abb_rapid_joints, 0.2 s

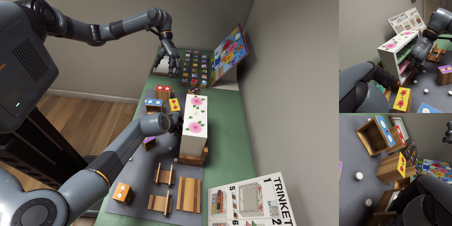R joints 60 40 -87 97 37 -28 1, 575 51 105, 45 -2 -89, 7 100 1, 5, tips 17 36 124, 24 58 126, 6 58 125, -14 43 56. L joints 10 52 5 106 91 -86 -13, 501 304 239, -27 -32 -91, -75 66 0, 96, tips 17 11 122, 28 -100 125, 6 -106 125, -13 -40 67. Torso joints 747. Base. Camera 547 -357 719, -1 64 -77, 100 4 2
T_ROB_R: MoveAbsJ [60.3,39.7,-87.4,97.3,36.5,-27.9,1.1], vmax, fine, tool0;
T_ROB_R: g_MoveTo 4.9;
T_ROB_R: Set_thumb [16.9,36.3,124.2];
T_ROB_R: Set_index [24.4,57.7,126.1];
T_ROB_R: Set_middle [5.6,57.5,124.9];
T_ROB_R: Set_ring [-13.6,43.0,56.3];
T_ROB_L: MoveAbsJ [9.8,52.2,5.1,106.3,91.3,-86.1,-12.9], vmax, fine, tool0;
T_ROB_L: g_MoveTo 96.0;
T_ROB_L: Set_thumb [16.7,11.4,122.3];
T_ROB_L: Set_index [28.5,-100.3,125.3];
T_ROB_L: Set_middle [5.6,-105.6,124.6];
T_ROB_L: Set_ring [-13.1,-40.2,66.6];
Set_torso [747.0];
Set_base [0.0,0.0,0.0];

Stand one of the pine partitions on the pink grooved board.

T_ROB_R: g_MoveTo 13.7;
T_ROB_R: Set_thumb [16.9,30.2,123.7];
T_ROB_R: Set_index [24.9,64.2,125.6];
T_ROB_R: Set_middle [5.6,63.5,124.9];
T_ROB_R: Set_ring [-13.5,42.1,58.3];
T_ROB_L: Set_thumb [16.9,11.1,122.0];
T_ROB_L: Set_index [29.0,-104.5,123.6];
T_ROB_L: Set_middle [5.6,-105.7,124.6];
T_ROB_L: Set_ring [-13.1,-40.2,66.9];
